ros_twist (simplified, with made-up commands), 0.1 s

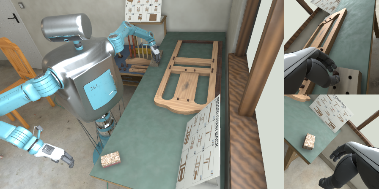R 291 -401 167, 0 0 -100, 91 42 0, 64, tips 15 7 124, 21 86 125, 5 86 125. L 19 685 50, 0 0 -100, -95 30 0, 20, tips 15 -29 124, 24 -64 125, 7 -64 125. Base. Camera 910 -436 896, -54 53 -65, 77 63 -13

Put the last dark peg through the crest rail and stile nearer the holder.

right_twist: {linear: {x: 0.000, y: 0.000, z: 0.000}, angular: {x: 0.00, y: 0.00, z: 0.00}}
right_gripper: {position: 0.064}
right_thumb: {thumb_x: 0.000, thumb_y: 0.000, thumb_z: 0.000}
right_index: {index_x: 0.000, index_y: 0.000, index_z: 0.000}
right_middle: {middle_x: 0.000, middle_y: 0.000, middle_z: 0.000}
left_twist: {linear: {x: 0.000, y: 0.000, z: 0.000}, angular: {x: 0.00, y: 0.00, z: 0.00}}
left_gripper: {position: 0.011}
left_thumb: {thumb_x: 0.000, thumb_y: 0.000, thumb_z: 0.000}
left_index: {index_x: 0.000, index_y: 0.000, index_z: 0.000}
left_middle: {middle_x: 0.000, middle_y: 0.000, middle_z: 0.000}
cmd_vel: {linear: {x: 0.000, y: 0.000}, angular: {z: 0.00}}
